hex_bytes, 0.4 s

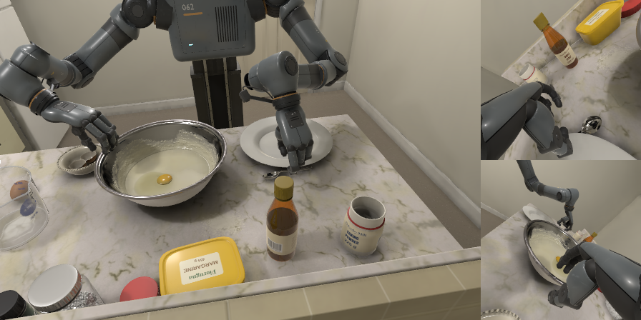R -371 407 615, 21 98 -4, 96 -21 -19, 46, tips 17 15 124, 26 78 125, 6 78 125, -15 79 121. L 94 461 576, 2 99 11, -31 -10 95, 24, tips 17 -18 108, 26 -74 109, 6 -44 75, -13 -40 67. Camera 519, -3 61 79, 100 6 0

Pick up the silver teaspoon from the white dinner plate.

80080080080080080083C80080080080080080080080080080080080092DA6A8295B07367D2A2C7FF83D8368067BC831800800800800800800
